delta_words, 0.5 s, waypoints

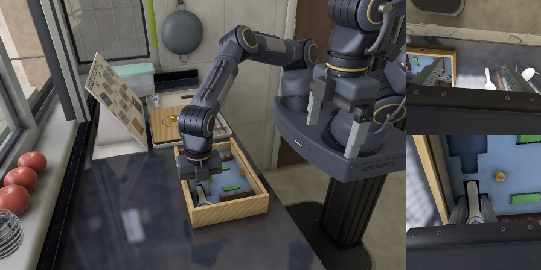R -27 533 571, 0 100 1, 97 0 23, 26. L 231 281 450, 0 100 0, 23 0 -97, 110. Base. Camera 557, -2 52 85, 100 4 0

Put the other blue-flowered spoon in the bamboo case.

R left 2 up 46 away 6 close 4 L right 0 tipaway 0 B500500500
